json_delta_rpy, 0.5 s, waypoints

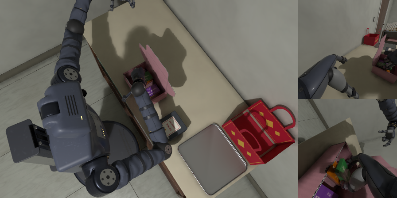R 423 216 851, 49 9 -87, -14 99 3, 45, tips 14 17 124, 24 78 125, 6 75 125, -11 43 56, -22 42 51. L 464 570 1029, -8 -59 -81, -91 37 -18, 96, tips 15 12 123, 23 -106 124, 6 -106 125, -10 -40 66, -21 -39 59. Base. Camera 235 -282 2054, 13 29 -95, 91 -41 0

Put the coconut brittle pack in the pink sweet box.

{"right": {"position": {"x": 0.1, "y": 0.9, "z": -20.4}, "rotation": {"roll": -0.1, "pitch": 0.0, "yaw": 0.1}, "grip": 0.31, "thumb": {"thumb_x": 2.3, "thumb_y": 14.7, "thumb_z": -2.1}, "index": {"index_x": -1.0, "index_y": -9.1, "index_z": -1.0}, "middle": {"middle_x": -0.1, "middle_y": -6.2, "middle_z": -1.3}, "ring": {"ring_x": -0.2, "ring_y": 0.3, "ring_z": -0.4}, "little": {"little_x": 0.7, "little_y": -0.9, "little_z": 0.8}}, "left": {"position": {"x": -0.5, "y": 0.1, "z": 0.3}, "thumb": {"thumb_x": -0.1, "thumb_y": -0.3, "thumb_z": 0.1}, "index": {"index_x": -0.1, "index_y": -0.1, "index_z": -0.1}, "middle": {"middle_x": 0.1, "middle_y": 0.0, "middle_z": 0.0}, "ring": {"ring_x": 0.0, "ring_y": 0.0, "ring_z": -0.2}, "little": {"little_x": 0.2, "little_y": -0.1, "little_z": 0.1}}}
